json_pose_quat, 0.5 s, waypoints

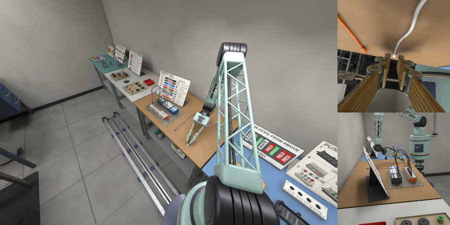R 482 -164 34, -47 72 -50, -84 -55 0, 19. Base. Head -20 44. Camera 57 182 861, 67 -25 -70, -34 -94 0
{"arm": {"position": [0.482, -0.164, 0.034], "rotation": [0.238, -0.762, 0.413, 0.438], "gripper": 0.019}, "base": [0.000, 0.000, 0.000], "head": [-0.351, 0.769]}

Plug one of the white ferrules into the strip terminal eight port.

{"arm": {"position": [0.478, -0.158, 0.024], "rotation": [0.240, -0.761, 0.415, 0.437], "gripper": 0.009}}
